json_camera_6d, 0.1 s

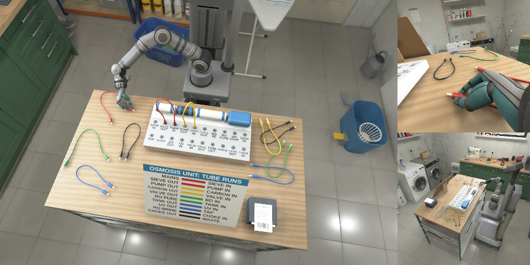R -389 -140 1385, 62 71 33, -61 70 -37, 1, tips 14 29 104, 14 49 106, 5 37 59. Base. Camera 1191, 2 -45 -89
{"arm": {"position": [-0.389, -0.140, 1.385], "rotation": [0.496, -0.032, -0.868, -0.608, 0.701, -0.373], "gripper": 0.001, "thumb": [0.014, 0.029, 0.104], "index": [0.014, 0.049, 0.106], "middle": [0.005, 0.037, 0.059]}, "base": [0.000, 0.000, 0.000]}

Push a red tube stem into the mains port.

{"arm": {"position": [-0.388, -0.140, 1.387], "rotation": [0.495, -0.029, -0.869, -0.608, 0.703, -0.370], "gripper": 0.000, "thumb": [0.016, 0.051, 0.094], "index": [0.018, 0.026, 0.095], "middle": [0.005, 0.037, 0.056]}, "base": [0.000, 0.000, 0.000]}
